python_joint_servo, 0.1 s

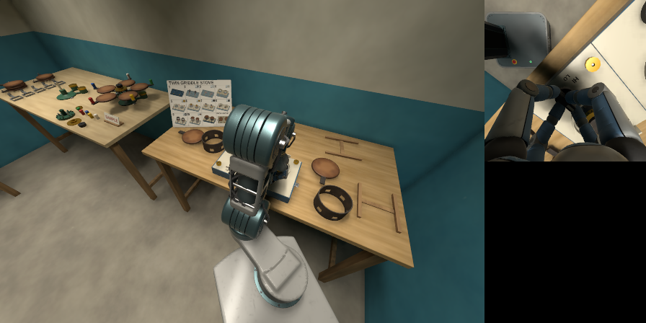R joints -20 66 -2 131 0 50 -1, 405 -139 105, 0 0 -100, 71 -70 0, 33, tips 0 -25 157, 13 0 152, 0 27 157, -13 0 152. Torso joints 597. Base. Head -19 48. Camera 15 137 718, 63 -22 -74, -32 -95 0
arm.servo_j([-0.346, 1.154, -0.029, 2.293, -0.005, 0.878, -0.025])
arm.gripper.move(0.033)
arm.move_thumb(0.000, -0.025, 0.157)
arm.move_index(0.013, 0.000, 0.152)
arm.move_middle(0.000, 0.027, 0.157)
arm.move_ring(-0.013, 0.000, 0.152)
torso.move(0.597)
base.move(0.000, 0.000, 0.000)
head.move(-0.330, 0.835)

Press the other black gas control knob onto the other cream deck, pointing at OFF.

arm.servo_j([-0.346, 1.154, -0.026, 2.295, -0.005, 0.875, -0.025])
arm.gripper.move(0.019)
arm.move_thumb(0.000, -0.006, 0.147)
arm.move_index(0.002, 0.001, 0.146)
arm.move_middle(0.000, -0.005, 0.138)
arm.move_ring(0.000, 0.001, 0.145)
head.move(-0.332, 0.835)
